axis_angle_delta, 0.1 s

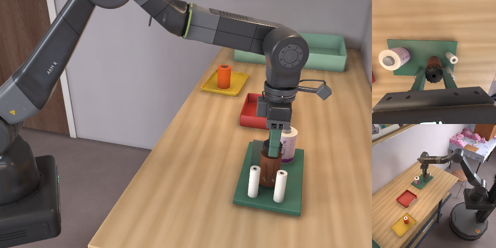R 664 -223 903, 0 0 -100, -46 -89 0, 41. Base. Camera 253 -861 1372, 26 83 -49, 95 -30 0

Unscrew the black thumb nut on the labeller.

position: 0.0 0.0 0.0; rotation: 0.42 0.65 -0.64 0.1; gripper: 5.5
base: 0.0 0.0 0.0
